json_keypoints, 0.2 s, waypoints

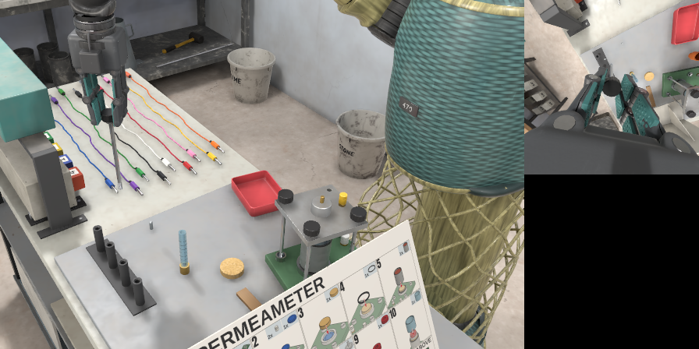R 860 -81 361, -1 0 -100, -84 55 0, 26. Base. Camera 1047 772 840, -41 -69 -59, -87 49 4
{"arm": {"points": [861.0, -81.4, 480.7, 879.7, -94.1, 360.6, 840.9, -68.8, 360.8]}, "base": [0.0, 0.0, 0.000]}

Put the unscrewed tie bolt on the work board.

{"arm": {"points": [896.6, -99.2, 449.4, 910.0, -115.0, 329.4, 883.6, -84.0, 329.3]}, "base": [0.1, 0.0, 0.000]}
